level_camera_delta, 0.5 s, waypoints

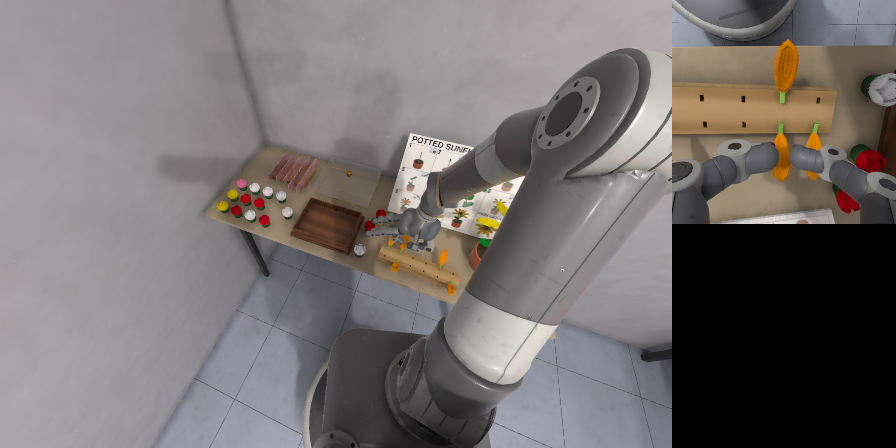R 227 725 442, -11 99 5, -90 -12 43, 9, tips 0 -17 158, 30 124 157, 0 15 160, -30 122 160. Base. Camera 811, 0 81 59, 100 0 0

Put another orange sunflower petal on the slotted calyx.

R495509501500500501501t500500500i500500500m500500500r500503497 B500500500
